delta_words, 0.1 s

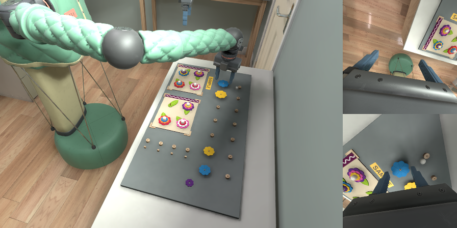R 251 691 891, 0 100 0, 85 0 -53, 58. L 82 531 1194, 0 100 0, -21 0 -98, 110. Camera 739, 0 72 69, 100 0 0

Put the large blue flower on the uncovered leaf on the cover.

R down 2 tipaway 0 L right 0
